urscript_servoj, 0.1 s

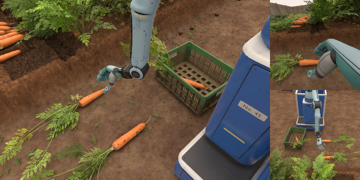R joints -16 70 55 50 -7 -51 52, 889 257 170, 23 61 -76, 96 -27 7, 74, tips 17 9 148, 25 101 149, 5 101 149, -15 102 145, -33 105 130. Camera 220 560 915, 52 -41 -75, -65 -76 -4
servoj([-0.2862, 1.2163, 0.9614, 0.8745, -0.1224, -0.8848, 0.9124])
rq_move(89)
set_thumb([0.017, 0.009, 0.148])
set_index([0.025, 0.101, 0.149])
set_middle([0.005, 0.101, 0.149])
set_ring([-0.015, 0.102, 0.145])
set_little([-0.033, 0.105, 0.130])

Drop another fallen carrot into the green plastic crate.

servoj([-0.3210, 1.3823, 0.8193, 0.7211, -0.1764, -0.7595, 0.9243])
set_ring([-0.015, 0.101, 0.145])
